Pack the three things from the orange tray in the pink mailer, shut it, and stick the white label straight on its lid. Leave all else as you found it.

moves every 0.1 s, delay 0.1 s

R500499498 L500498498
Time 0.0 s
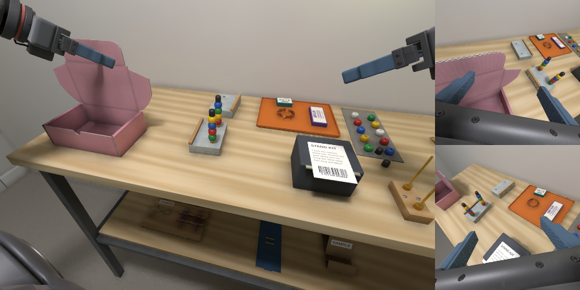C538 R565533344454559567582500557110e678574257 L432535374558558558570501429110e333604311 E527537

B499502501
B496507503
R500498499 L500499499 B491513506
B486520510
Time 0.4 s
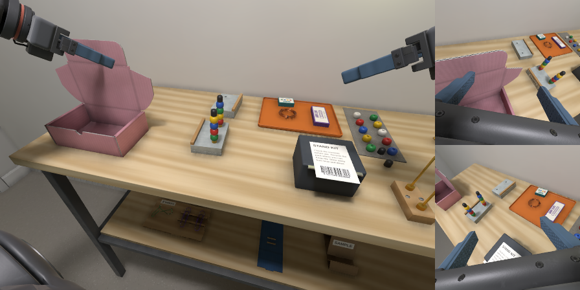C538 R564533344454559566582500557110e678574257 L432535374557558558570501429110e333604311 E527537

B481527513
B477535516
B473540519
B470545522
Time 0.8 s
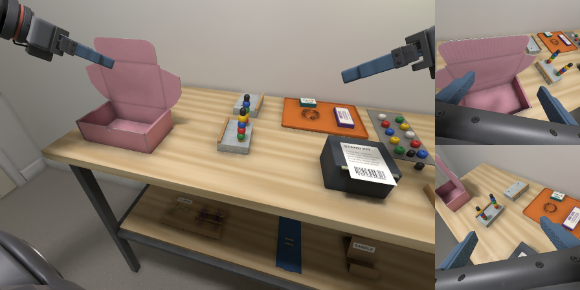C538 R564533344454559566582500557110e680574256 L432535374557558558570501429110e336604312 E527537

B466549524
B464553525
B461557528
B459560529
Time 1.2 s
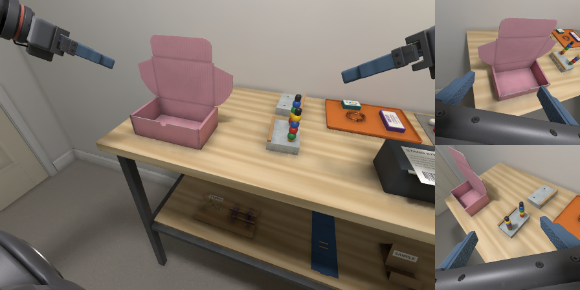C538 R564533344454559566582500557110e681574255 L432535374557558558570501429110e337604313 E527537

B458560530
B456562531
B456562530
B458561529
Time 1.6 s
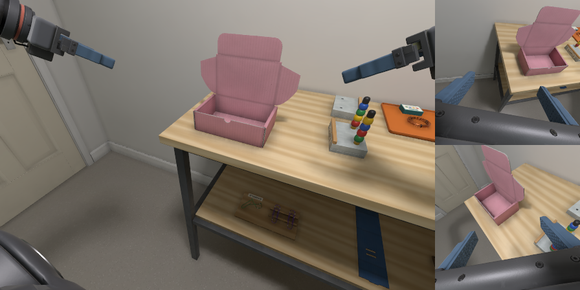C538 R565533344454559566582500557110e682574255 L432536374558558558570500429110e338604313 E527537

B459559529
B460558529
B463554526
B465551525
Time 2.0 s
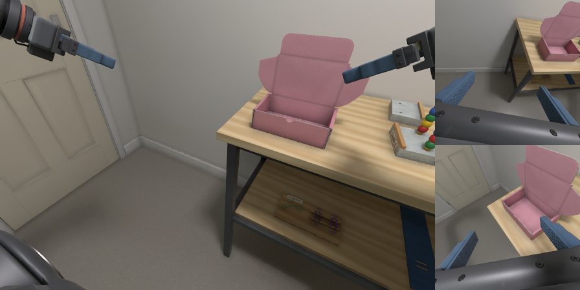C538 R565533344454559566582500557110e678574256 L432536374558558558570500429110e334604311 E527537

B468547523
B472540519
B476535517
B480529514
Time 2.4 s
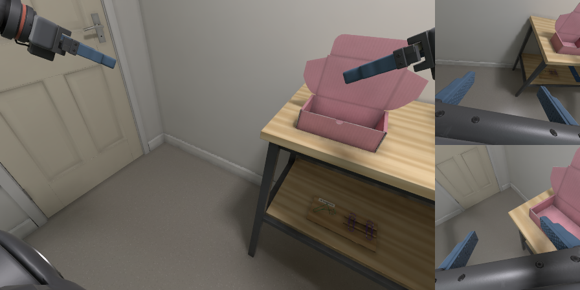C538 R565533344454559566582500557110e681574256 L433536374558558557570500429110e337604312 E527537

B485523511
B490516507
B494509504
hold
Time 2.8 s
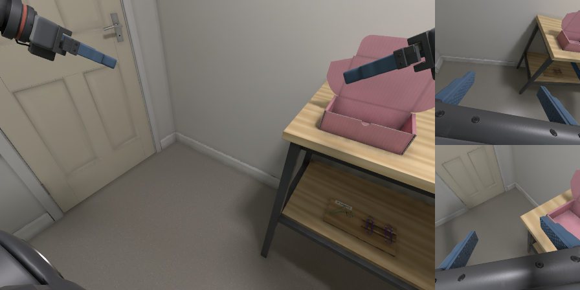C538 R566533344454559566582500557110e680574256 L433536374558558558570500429110e334603311 E527537

hold
hold
hold
hold
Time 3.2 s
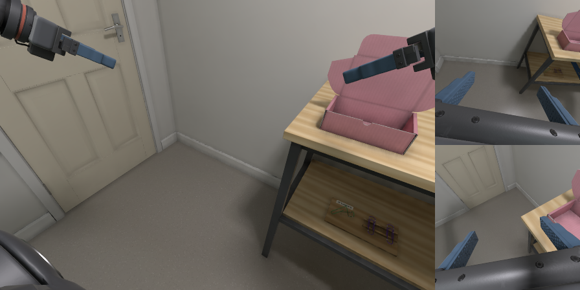C538 R565533344454559566582500557110e678574257 L432535374557558558570501429110e333604311 E527537

E493498
L501498498 E471494
E439487
E404479
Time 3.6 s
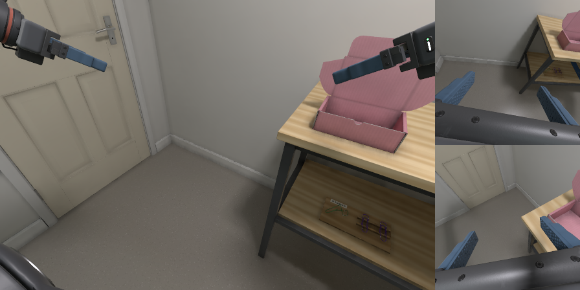C537 R558533347450559564579500562110e676574266 L424536370554558561574500433110e329604302 E523537

R501499499 E374473
E356469
E354469
E365471
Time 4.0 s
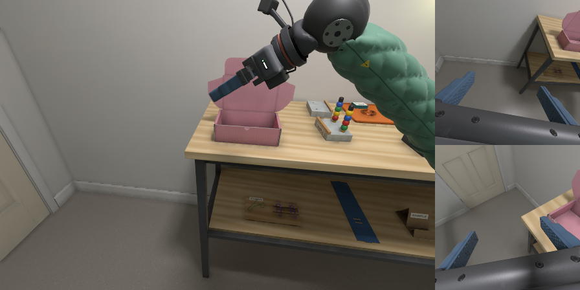C532 R503535360429559538547500588110e644577334 L372538326525558578595500469110e312607225 E499531

E391476
E426484
hold
hold
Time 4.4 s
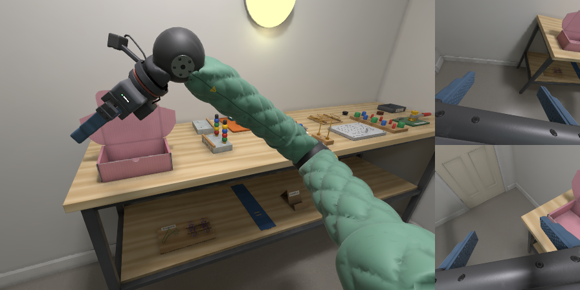C525 R435538344419559497496500600110e570580391 L338541248483558580598501521110e338609131 E469525

hold
hold
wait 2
R503498501500501500500
R511497509498504496500
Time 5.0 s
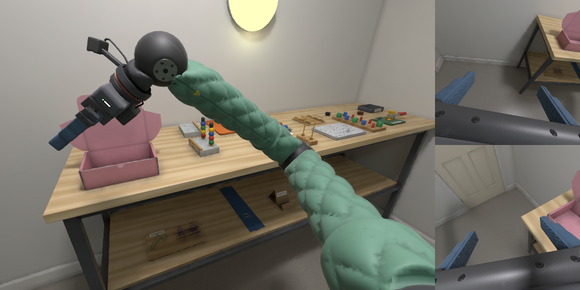C525 R431538341419559494493500600110e564580394 L337541242480558579597500524110e341610125 E467524

R519496520496507492496
R527494529495510489500
R532494535495512487494
R534493537495513486500
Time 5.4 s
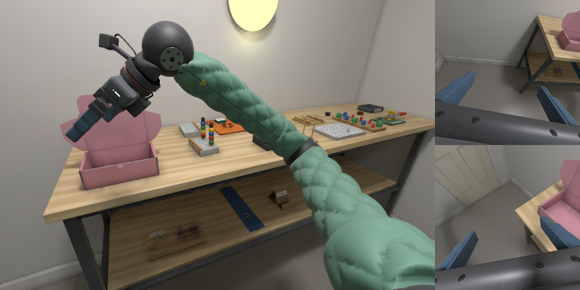C525 R437537348425566498502505600106e569576394 L337541242480558579597500524110e341610125 E467524

R535494539494513486497
R535494538495513486500
R537495540495513486500
R538494542496513485500
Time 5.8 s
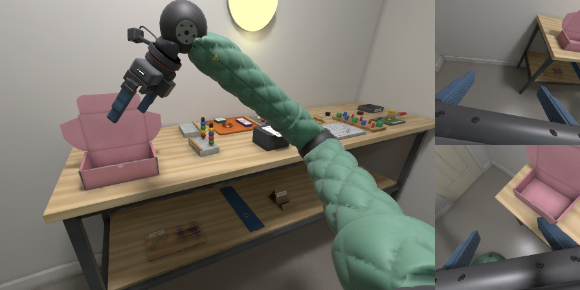C525 R451535364440579505521510597101e579568392 L337541242480558579597501524110e341610125 E467524

R538496543496513485495e519483496
R537496543497513486500e527471492 Le500498499
R538497543497513487497e534463488
R539497544498513487500e531463487
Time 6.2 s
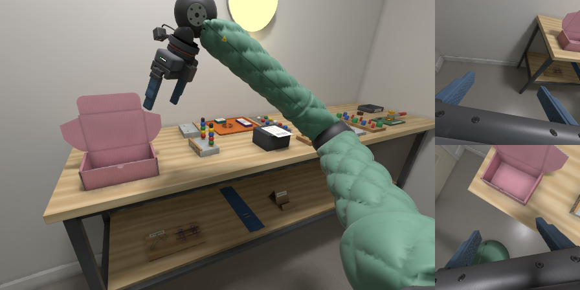C525 R465535381458590509540510591096e588559390 L337542242480558579597501524110e341610125 E467524

R537497543499512488497e527467487
R534499542499511489500e521470488
R532500540499510490500e516476490
R533501541500510490500e514477490
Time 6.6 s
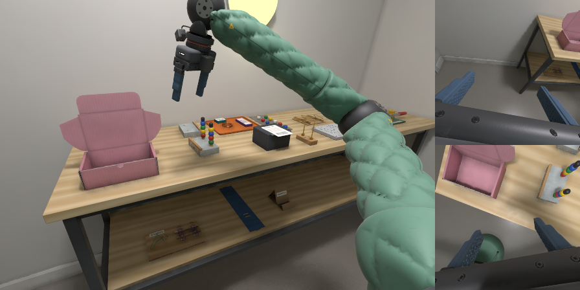C525 R480534399476596512556504582090e601545384 L337541242480558579597500524110e341610125 E467524

R533502542501510491494e513478490
R533502543501509492500e511478490
R533503544501509492497e509484492
R532504544502509493500e505486494
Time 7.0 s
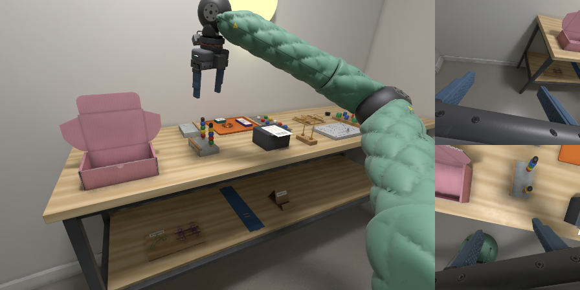C525 R493535417491599514567496574084e608535379 L337541242480558579597501524110e341610125 E467524

R531506545503509494497e503490496
R530507544503508495500
R531508546503507495497
R530510546504507496500
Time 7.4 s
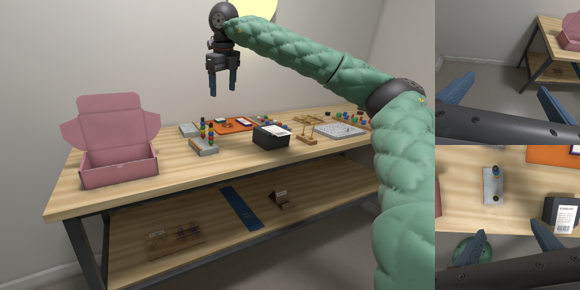C525 R506537435502599516575488565078e610531377 L337541242480558579597501524110e341610125 E467524

R529512547505507497496
R528513548505507499500e500505501
R526514548505506500497
R525516548506505501500
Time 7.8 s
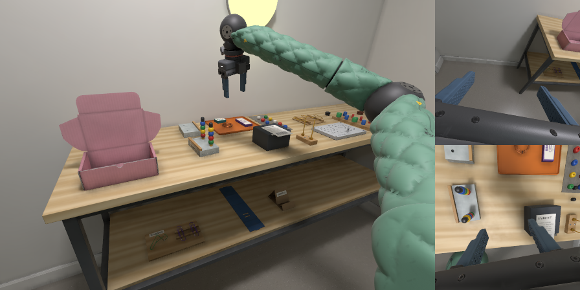C525 R517543454508598521581482556071e611534377 L337541242480558579597501524110e341610124 E467524

R524518548507505502497
R522518546507504504500
R520518546507504505497
R519520545507503506500
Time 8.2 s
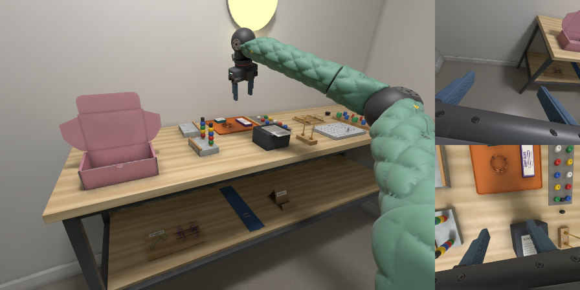C525 R527550474507596527585480549065e612537377 L337541242480558579597501524110e341610124 E467524

R517521544507503508500e497511504
R516522544507502509500e497509503
R515523544508502510500e496513505
R513525544508502512500e495516506
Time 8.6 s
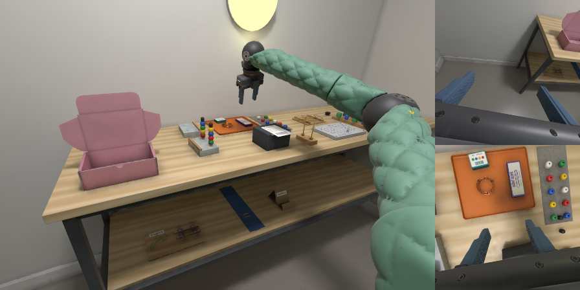C525 R535559493499594535589485543062e612541378 L337541242480558579597501524110e341610124 E467524

R512525543508501513497
R510523539507501512500
R508520532506501511500
R503511519504500507500
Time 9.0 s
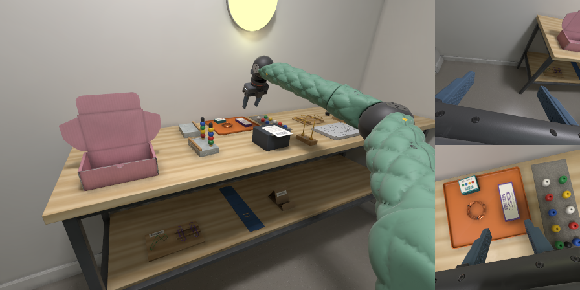C525 R541570510485589544592495540059e611547379 L337541242480558579597501524110e341610124 E467524

hold
R498498499
hold
hold
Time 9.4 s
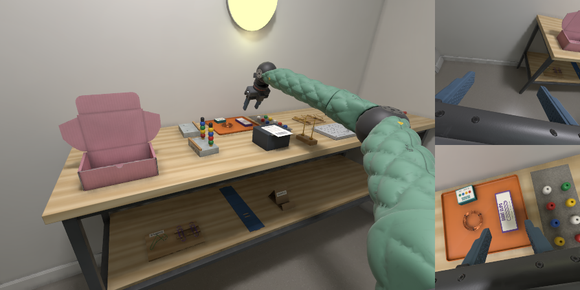C525 R542573515480586547592500540059e610549379 L337541242480558579597501524110e341610124 E467524

hold
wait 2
R500497498
R499496497
hold
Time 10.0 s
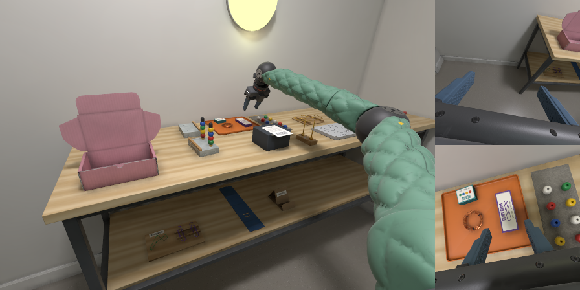C525 R542573515480586547592500540059e611550380 L337541242480558579597501524110e341610124 E467524

R499497498
hold
hold
R498508504
R495518510
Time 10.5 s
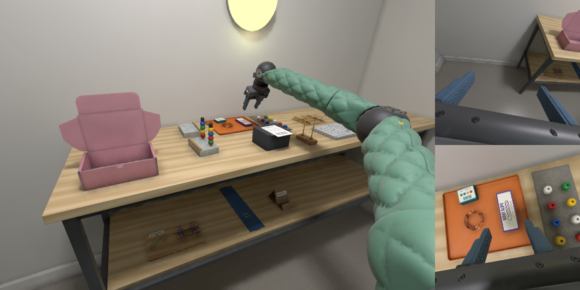C525 R541573515480586547592500540059e611549379 L337541242480558579597501524110e341610124 E467524

R492527515
R491529517
R492528516
R494526513
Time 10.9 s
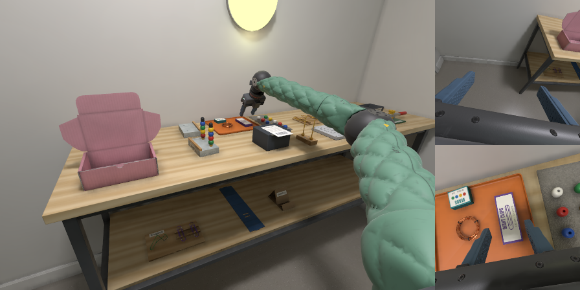C525 R538583521480586547592500540059e605552382 L337541242480558579597501524110e341610124 E467524

R495520510
R496516508
R496511507
R498508505
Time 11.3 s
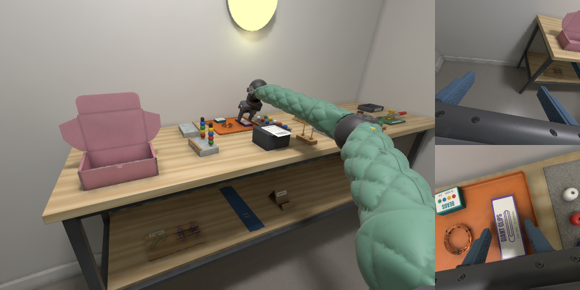C525 R536593526480586547592500540059e600556385 L337541242480558579597501524110e341610124 E467524

R499504502
hold
hold
R501498499501500500497
hold
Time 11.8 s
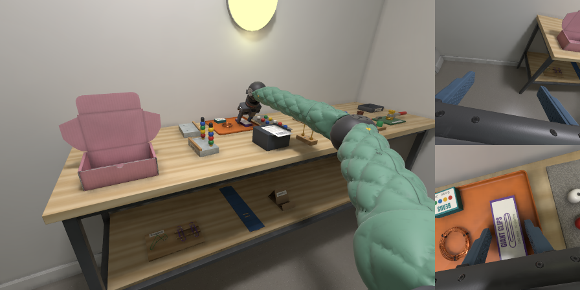C525 R535595527480586547592500540059e598557386 L337541242480558579597501524110e341610124 E467524

R500498499500500500497
hold
R500498499500500500497
hold
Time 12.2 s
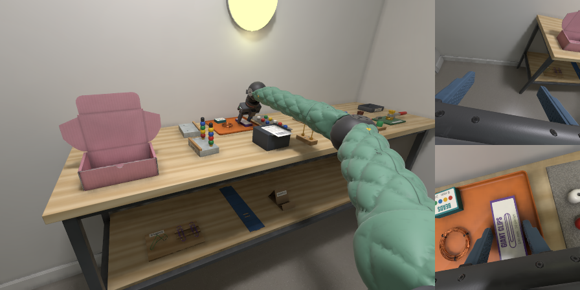C525 R535595527480586547592500540054e598557386 L337541242480558579597501524110e341610124 E467524

R501498498500500500497
hold
R500498499500500500497
R500498499
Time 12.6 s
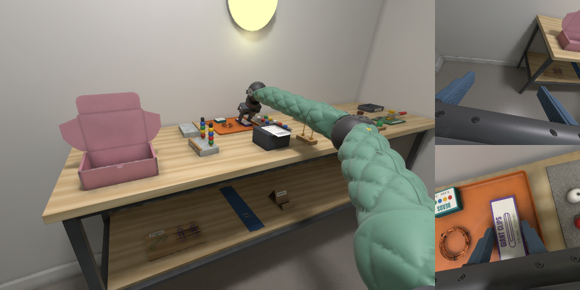C525 R536595527480586547592500540048e598557386 L337541242480558579597501524110e341610124 E467524

R500498499500500500497
hold
R500498499500500500497
R500498499500500500497
R500498499500500500497
R500498499500500500497
hold
R500491498500500500497
R500480498e493491501
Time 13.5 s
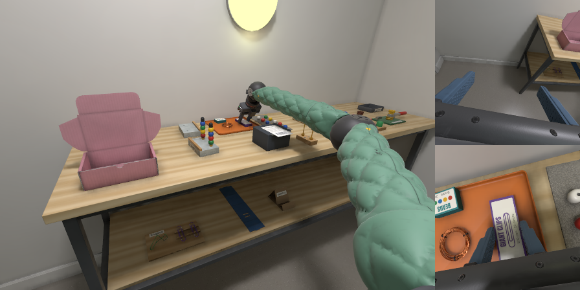C525 R535595527480586547592500540044e597557386 L337541242480558579597501524110e341610124 E467524

R496466492501496500500
R490456482500490500500
R484453472500486500500
R479456465500485500500
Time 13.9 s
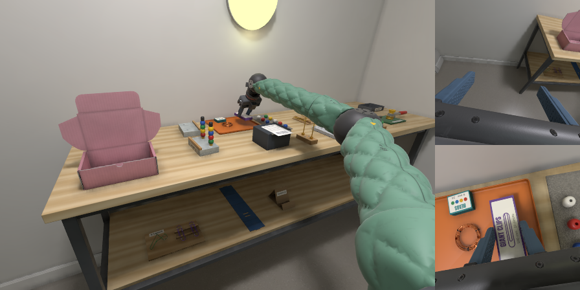C525 R534583524477586546589499546044e599552385 L337540242480558579597501524110e341609124 E467524

R476462461500485500500
R474467457500484501500
R474471455500484501500
R472474452499484500500
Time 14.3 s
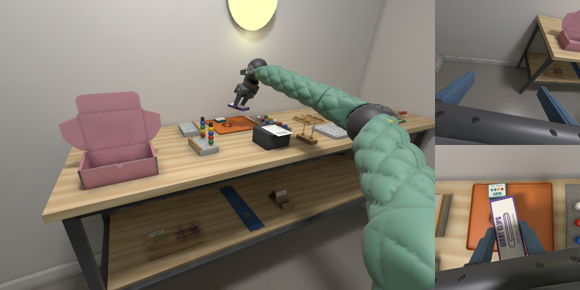C525 R524568510468586540577499563044e606548382 L337541242480558579597501524110e341610124 E467524

R471478451499484500500e508496496
R469482451500484500500e507496496
R469484450500485500500e505496497
R469486450499485500500
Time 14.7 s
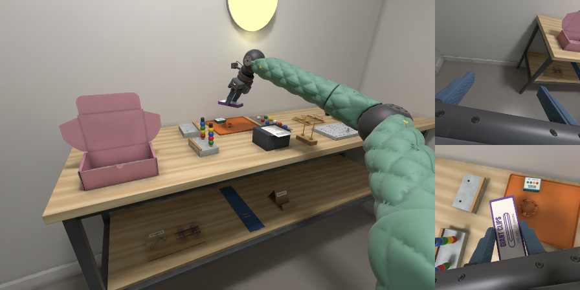C525 R513560490460586532561499579044e612547379 L337541242480558579597501524110e341610124 E467524

R467487449499484501500
R468490450499485501500
R468492450500485500500
R467494450500485500500
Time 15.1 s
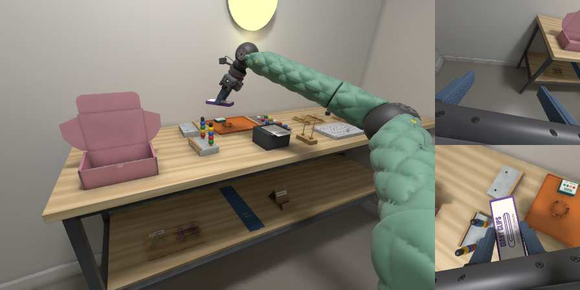C525 R500554470454586523544499590044e614547377 L337541242480558579597501524110e341610124 E467524

R466496450499486500500e494498503
R466497451499486500500e492497504
R465498452499486500500e490498505
R465501452499486500500
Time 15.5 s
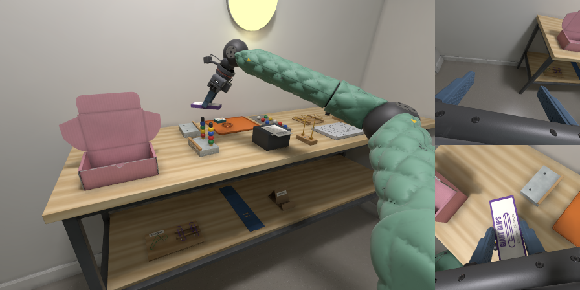C525 R488553453451586514527499596044e614546378 L337541242480558579597501524110e341610124 E467524

R464502453500486500500
R464504455500486501500
R463506455499486501500
R462507455499486500500e477499511
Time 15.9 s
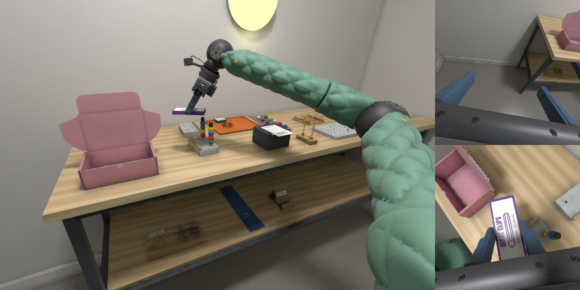C525 R472554432449586503506499600044e609546380 L337541242480558579597501524110e341610125 E467524

R461509457500487500500e473499512
R459511459500487500500e472499512
R460515463500487500500
R458517465500487501500
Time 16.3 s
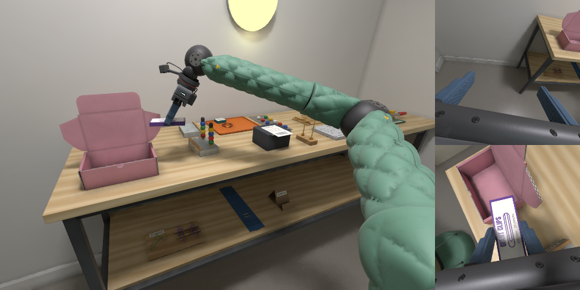C525 R455558414449586494487500599044e600546385 L337541242480558579597500524110e341610125 E467524

R458521470500488501500
R457523474499488500500
R459523480499489500500e459507512
R464522486500490501500e462508510
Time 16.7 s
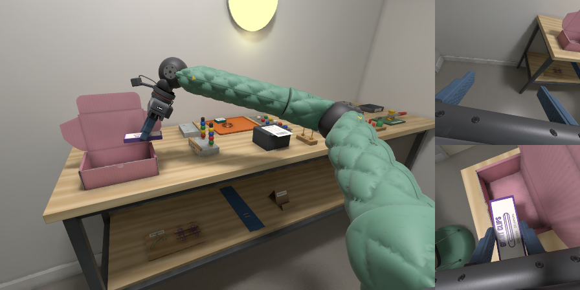C525 R438567402451586485469500595044e585549390 L337541242480558579597501524110e341610125 E467524

R476516493500493501500
R491507497
R500500499
hold
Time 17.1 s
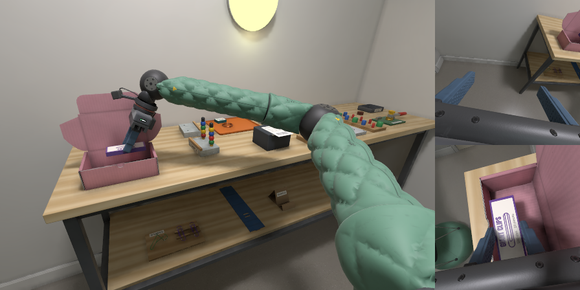C525 R427574398453586479460500591044e576551392 L338541242480558579597500524110e341610124 E467524

R501498500
hold
hold
R503499501
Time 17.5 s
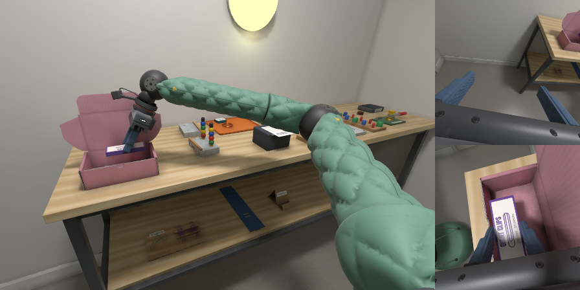C525 R426574398453586479460500592044e575551393 L337541242480558579597501524110e341610125 E467524

hold
hold
hold
hold
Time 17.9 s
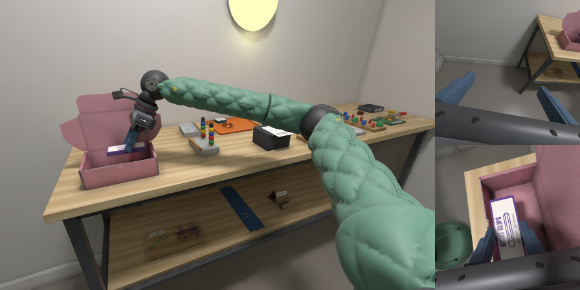C525 R427574398453586479460500592044e576551392 L337541242480558579597501524110e341610125 E467524

R502507500
R503516501
R504525501
R503527501
R503527501
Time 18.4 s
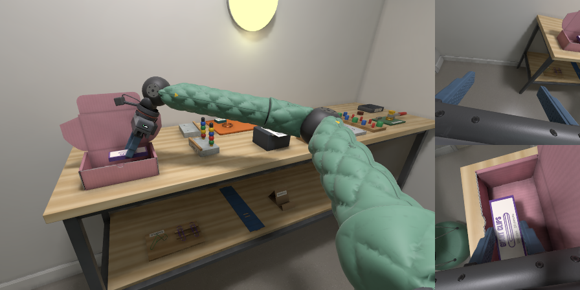C525 R427579399453586479460500592044e577554392 L337541242480558579597500524110e341610125 E467524

R502524501
R501519500
R501515499e496506501
R502510499e498502500
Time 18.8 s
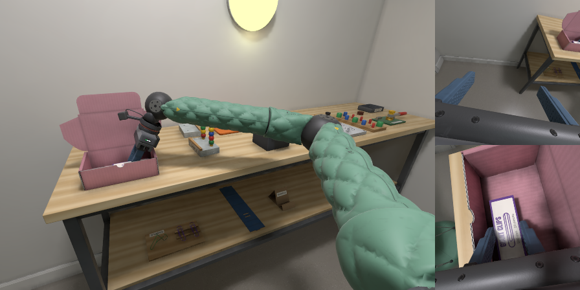C525 R428591399453586479460500592044e578559392 L337541242480558579597500524110e341610125 E467524

R502508500501500500511
R502504500
R501498500500500500500
hold
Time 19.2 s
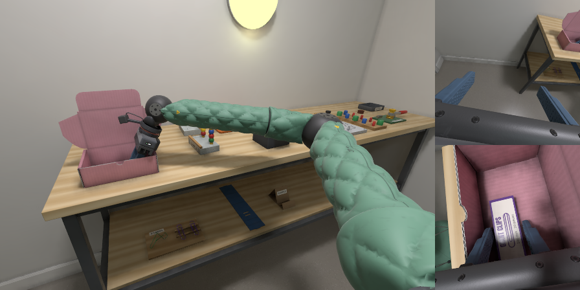C525 R428593399453586480460500592055e578557392 L337539242480558579597500524110e340608125 E467524

hold
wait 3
R502499499
hold
hold
